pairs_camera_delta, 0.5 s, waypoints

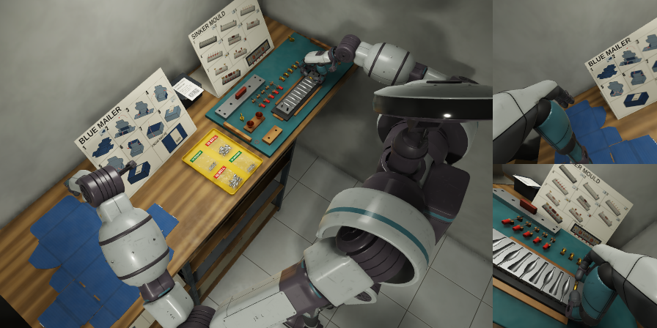R 286 -385 1792, -4 53 85, -79 -54 30, 14, tips 24 33 133, 27 80 135, 9 55 81. L -443 105 1195, -3 54 84, 86 45 -26, 119, tips 21 13 152, 30 -130 154, 6 -130 154. Base. Camera 1342, 3 -54 -84

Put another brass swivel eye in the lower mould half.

R: position x=-9 y=-27 z=-17 rotation rx=-0.3 ry=-0.1 rz=+0.1 grip=+2 thumb thumb_x=+0 thumb_y=-1 thumb_z=+0 index index_x=-1 index_y=+4 index_z=+1 middle middle_x=+0 middle_y=+0 middle_z=+8 | L: position x=+0 y=+0 z=+0 | base forward=+0 left=+0 turn_left=+0.0
